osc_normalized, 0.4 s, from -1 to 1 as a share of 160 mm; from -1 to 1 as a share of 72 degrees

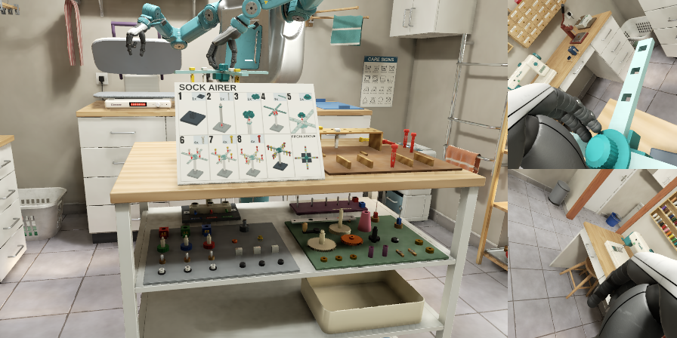R 377 -421 1234, 5 0 -100, 100 0 5, 27, tips 15 18 124, 15 76 125, 6 44 75. L 431 160 1192, 0 0 -100, -44 90 0, 48, tips 15 -15 125, 24 -78 125, 6 -78 125. Base. Camera 1550 1126 1208, -78 -57 -27, -59 80 2

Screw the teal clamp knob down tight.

[0.000, 0.000, 0.000, 0.000, 0.000, 0.000, 0.44, 0.000, 0.000, 0.000, 0.000, 0.000, 0.000, 0.000, 0.000, 0.000, -0.004, 0.002, 0.000, 0.005, 0.000, 0.314, 0.31, 0.000, -0.046, 0.000, 0.000, 0.036, 0.000, 0.000, 0.043, 0.000, 0.000, 0.000, 0.000]
